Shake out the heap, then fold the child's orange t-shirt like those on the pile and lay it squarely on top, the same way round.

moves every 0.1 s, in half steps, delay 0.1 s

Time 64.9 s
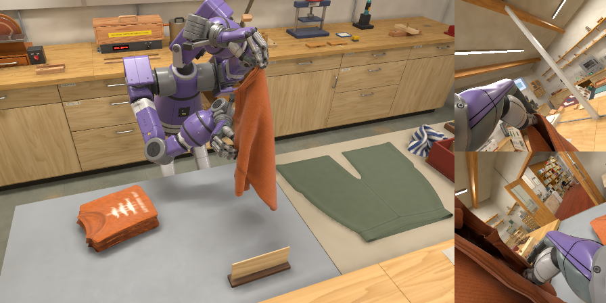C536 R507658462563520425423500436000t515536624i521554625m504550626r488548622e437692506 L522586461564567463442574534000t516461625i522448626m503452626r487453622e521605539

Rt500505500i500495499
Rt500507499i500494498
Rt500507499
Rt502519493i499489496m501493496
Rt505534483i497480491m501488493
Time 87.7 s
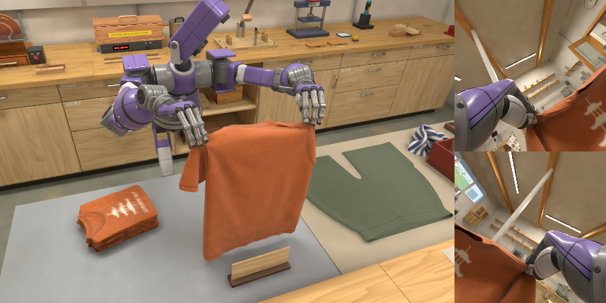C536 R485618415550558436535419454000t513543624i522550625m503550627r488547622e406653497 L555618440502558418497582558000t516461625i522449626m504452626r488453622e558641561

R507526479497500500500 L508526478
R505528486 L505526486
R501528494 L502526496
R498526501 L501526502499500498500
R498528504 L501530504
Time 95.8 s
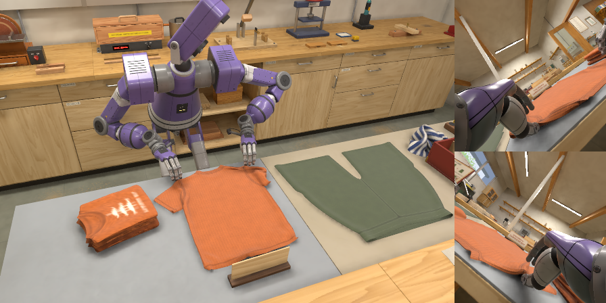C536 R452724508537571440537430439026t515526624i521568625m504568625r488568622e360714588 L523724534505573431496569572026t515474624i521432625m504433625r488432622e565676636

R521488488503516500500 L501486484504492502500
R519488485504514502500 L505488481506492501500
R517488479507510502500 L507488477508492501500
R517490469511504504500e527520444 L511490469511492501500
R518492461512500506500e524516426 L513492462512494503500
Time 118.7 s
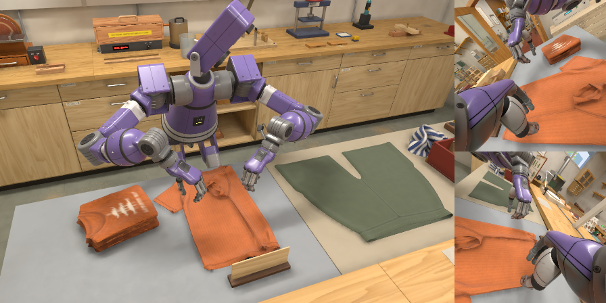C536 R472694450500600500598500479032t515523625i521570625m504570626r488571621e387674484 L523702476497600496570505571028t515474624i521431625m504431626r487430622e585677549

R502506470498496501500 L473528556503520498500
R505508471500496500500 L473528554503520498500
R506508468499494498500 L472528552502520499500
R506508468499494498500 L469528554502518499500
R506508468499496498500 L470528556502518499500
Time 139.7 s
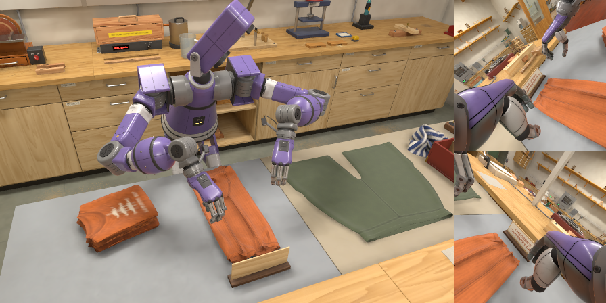C536 R491696433507599492567489426037t515521624i521573625m504573625r488573622e405679477 L544691471499600493518508598037t515480624i521427625m504427625r488427622e592662557

L494500505500506500500
L489502509500510500500
L486502511502514499500
L483502513502516499500
L478502514500518500500
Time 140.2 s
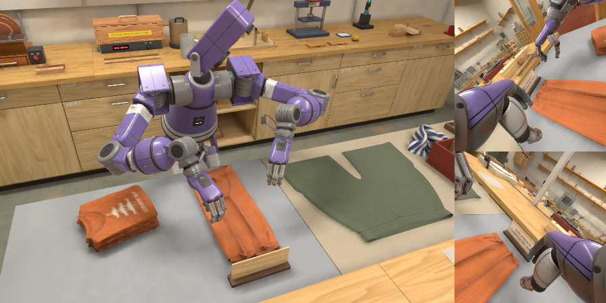C536 R491696433507599492567489426037t515521624i521573625m504573625r488573622e405679477 L541691473499600493528507596051t515486624i521420625m504420625r488420622e592662558

L477504516500520500500
L473506518502522499500
L472506519502524499500
L467508520503528500500
L466508521503528500500e499498496
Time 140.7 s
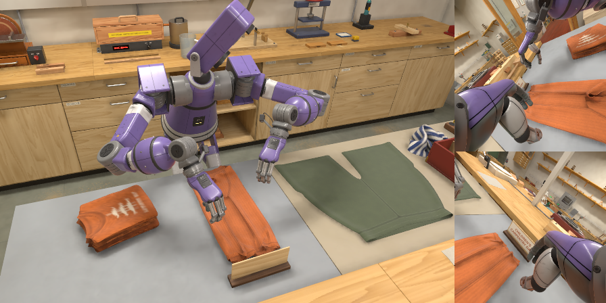C536 R491696433507599492567489426037t515521624i521573625m504573625r488573622e405679477 L534693478498600495548506588051t515486624i521420625m504420625r488420622e592663558

L463508524502528499500
L461510525502530499500
L461512525503532500500
L460512523503532500500
L458512525502530499500
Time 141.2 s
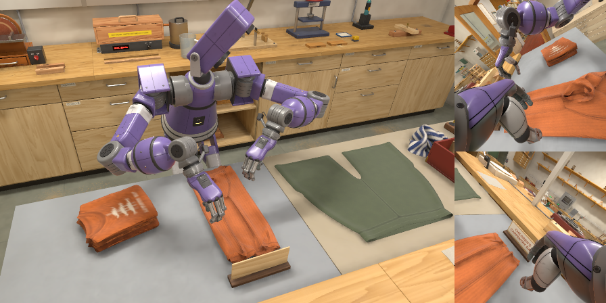C536 R491696433507599492567489426037t515521624i521573625m504573625r488573622e405679477 L524695484497600497568504573051t515486624i521420625m504420625r488420622e592664556

L457512526502528499500
L457514526502526499500
L456516524502524499500
L456518524502524499500
L456520524502524499500
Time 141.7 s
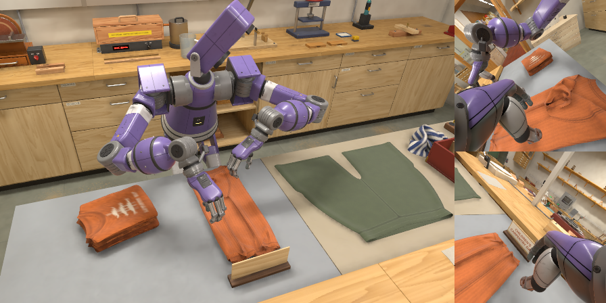C536 R491696433507599492567489426037t515521624i521573625m504573625r488573622e405679477 L512700492498600499585502552051t515486624i521420625m504420625r488420622e589667550

L457520523500524500500
L457518523500524500500
L460518521502522499500e486506475
L463518518502520499500
L465518517500518500500
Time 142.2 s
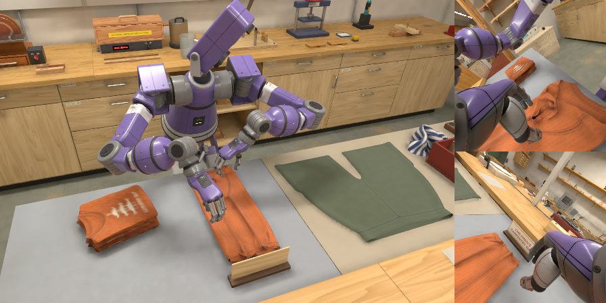C536 R491696433507599492567489426037t515521624i521573625m504573625r488573622e405679477 L502704497499600499594501535051t515486624i521420625m504420625r488420622e586670545

L468518517500516500500
L471514515500514500500
L474514512502512499500
L479512512502512499500
L482510509499510498500
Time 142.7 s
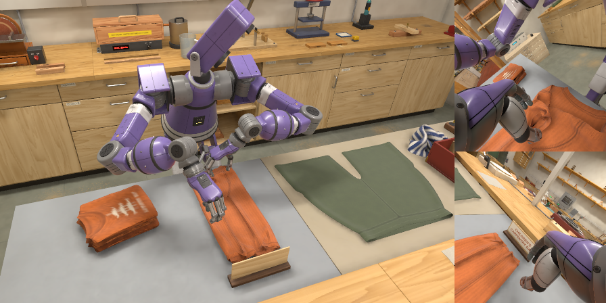C536 R491696433507599492567489426037t515521624i521573625m504573625r488573622e405679477 L494708501500600500598500522051t515486624i521420625m504420625r488420622e582673540

L488506507
L492504503500504500500
L497502502
hold
hold
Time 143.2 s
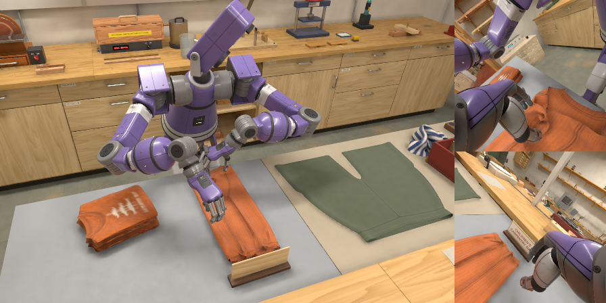C536 R491696433507599492567489426037t515521624i521573625m504573625r488573622e405679477 L492710502500600500599500517051t515486624i521420625m504420625r488420622e580674537

hold
L500512500500500503500
L497524500499500506500
L497534500499500508500
L497540500499500511500
L498542501499498511500
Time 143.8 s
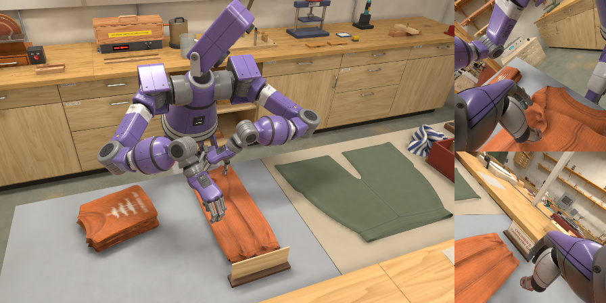C536 R491696433507599492567489426037t515521624i521573625m504573625r488573622e405679477 L491716503494600499598506517051t515486624i521420625m504420625r488420622e581679541

L497542502499498511500
L497538500497500510500
L497532500496500508500
L498518501498500504500
hold
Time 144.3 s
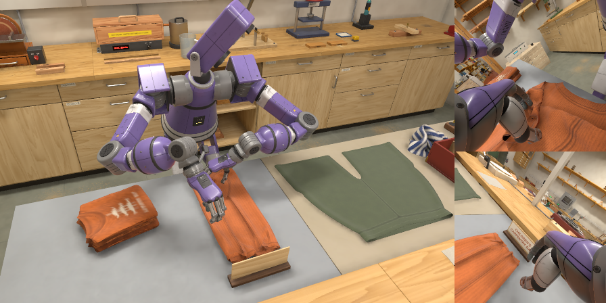C536 R491696433507599492567489426037t515521624i521573625m504573625r488573622e405679477 L490725503487599498598514517051t515486624i521420625m504420625r488420622e581684546

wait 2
Lt500496500i500503500m500503500r500503500
Lt500494500i500505500m500505500r500505500
Li500505500m500505500r500505500
Lt500496500i500505500m500505500r500505500
Lt500496500i500505500m500505500r500506500
Li500505500m500505500r500506500
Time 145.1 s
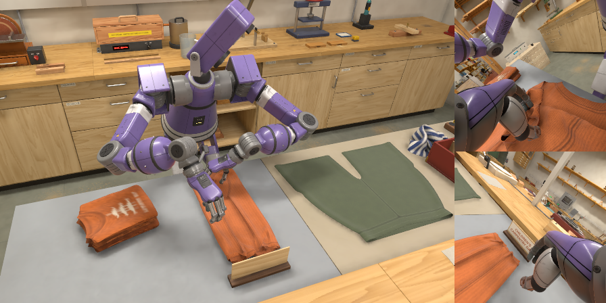C536 R491696433507599492567489426037t515521624i521573625m504573625r488573622e405679477 L490725503487599498598514517040t515480624i521425625m504425625r488425622e581685547

Lt499496500i500505500m500505500r500506500
Lt499496500i500505500m500505500r500506500
Lt500496500i500505500m500505500r500506500
Lt500496500i500505500m500505500r500506500
Lt500496500i500505500m500505500r500506500
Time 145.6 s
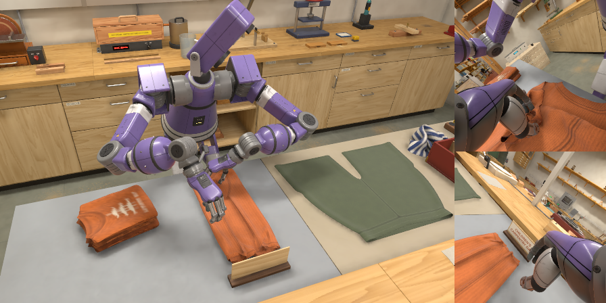C536 R491696433507599492567489426037t515521624i521573625m504573625r488573622e405679477 L490725503487599498598514517026t515475624i521433625m504433625r488435622e581685547

Lt500495500i500505500m500505500r500506500
Lt500495500i500505500m500505500r500506500
Lt500495500i500506500m500505500r500506500
Lt500495500i500506500m500505500r500506499
Lt500495500i500506500m500505500r500506499
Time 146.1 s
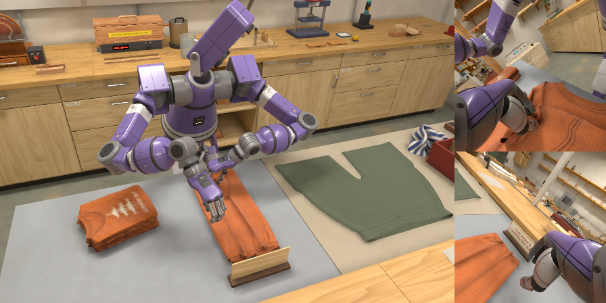C536 R491696433507599492567489426037t515521624i521573625m504573625r488573622e405679477 L490725503487599498598514517010t515467624i521442626m504442626r488445622e581685547

Lt500495500i500506500m500505500r500506500
Lt500495500i500506500m500506500
Lt500494500i500507499m500506500r500503500
Lt500493499m500506499
Lt500493499i500504499m500502499
